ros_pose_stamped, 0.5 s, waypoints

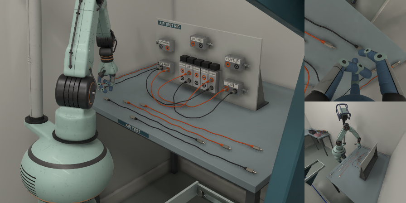R 300 281 58, 0 4 -100, -9 100 4, 26, tips 0 29 102, 15 9 146, -15 8 147. Base. Camera -644 -1115 778, 59 68 -43, 74 -67 -4
pose: {position: {x: 0.2997, y: 0.2811, z: 0.0579}, orientation: {x: -0.045, y: 0.999, z: 0.018, w: 0.001}}
gripper: {position: 0.0262}
thumb: {thumb_x: 0.0000, thumb_y: 0.0286, thumb_z: 0.1024}
index: {index_x: 0.0149, index_y: 0.0086, index_z: 0.1462}
middle: {middle_x: -0.0154, middle_y: 0.0083, middle_z: 0.1466}
base: {forward: 0.0000, left: 0.0000, turn_left: 0.000}

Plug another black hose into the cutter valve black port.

pose: {position: {x: 0.2950, y: 0.2778, z: 0.0144}, orientation: {x: -0.023, y: 1.000, z: 0.018, w: 0.001}}
index: {index_x: 0.0147, index_y: 0.0086, index_z: 0.1462}
middle: {middle_x: -0.0153, middle_y: 0.0082, middle_z: 0.1466}
base: {forward: 0.0002, left: 0.0000, turn_left: 0.000}
